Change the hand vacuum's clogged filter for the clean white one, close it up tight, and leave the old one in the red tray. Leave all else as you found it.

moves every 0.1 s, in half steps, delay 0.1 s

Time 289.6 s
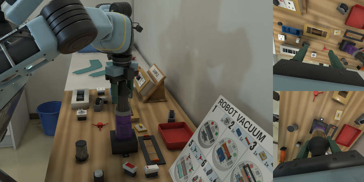C522 R488595465500600500572500569058e463520395 L484580531500600500518500402070e427552576

R500498500500402500500
R500498500500398500500
R500498500500398500500
R498498499500396500500 L500500500
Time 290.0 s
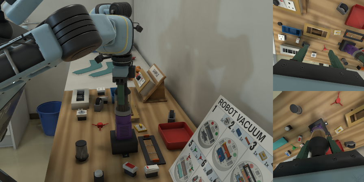C522 R488595465500600500512500599058e465524393 L484580531500600500518500402070e427552576

R498498499500396500500
R500498500500396500500
R500498500497398501500e507518498
R500498500497398501500
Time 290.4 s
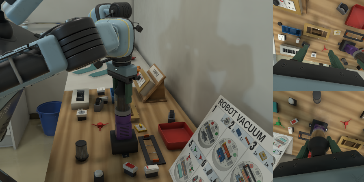C522 R488595465500600500430500571058e468530391 L484580531500600500518500402070e427552576

R498498499498398499500
R498498499500398500500
R501498498498396499500
R500498500498396499500e504512501
